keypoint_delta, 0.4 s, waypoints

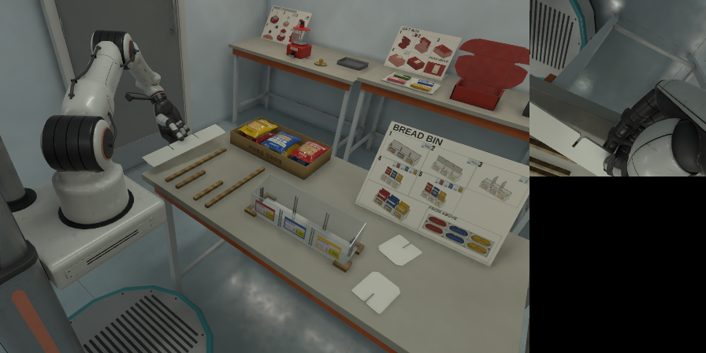R -280 663 1127, 67 8 -74, 2 99 13, 0, tips 21 58 176, 33 76 178, 10 76 177, -14 59 81, -31 59 74. Base. Camera 723, 4 59 81, 100 -7 0

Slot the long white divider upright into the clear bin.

R547460498445501464453500467t504531486i497486494m498485492r500501498l500501498 B500500500
